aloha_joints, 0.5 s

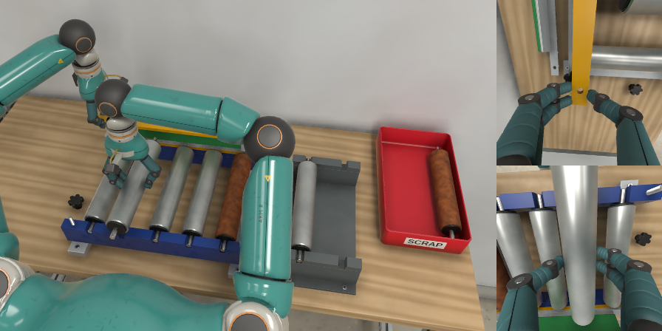R joints 154 35 -80 89 124 -93 -1, 397 83 136, -2 1 -100, 0 100 1, 41, tips 0 -28 145, 12 30 147, -12 30 147. L joints 143 68 -82 79 -70 105 -135, 570 216 153, 4 0 -100, -100 0 -4, 18, tips 0 19 145, 12 -17 146, -12 -17 146. Torso joints 308. Base. Camera -211 -262 920, 66 10 -74, 15 -99 1
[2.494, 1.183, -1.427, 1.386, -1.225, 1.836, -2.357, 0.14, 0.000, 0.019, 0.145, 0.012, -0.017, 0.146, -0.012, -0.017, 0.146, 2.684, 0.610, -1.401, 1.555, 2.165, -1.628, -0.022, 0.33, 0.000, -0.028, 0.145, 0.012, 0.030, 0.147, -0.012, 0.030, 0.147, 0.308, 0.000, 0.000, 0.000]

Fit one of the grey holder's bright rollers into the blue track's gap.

[2.495, 1.184, -1.426, 1.387, -1.225, 1.836, -2.356, 0.03, 0.000, -0.002, 0.136, 0.012, -0.001, 0.140, -0.012, -0.003, 0.140, 2.586, 0.557, -1.429, 1.456, 2.169, -1.615, -0.101, 0.21, 0.000, 0.003, 0.132, 0.012, 0.003, 0.138, -0.012, 0.003, 0.138, 0.308, 0.000, 0.000, 0.000]
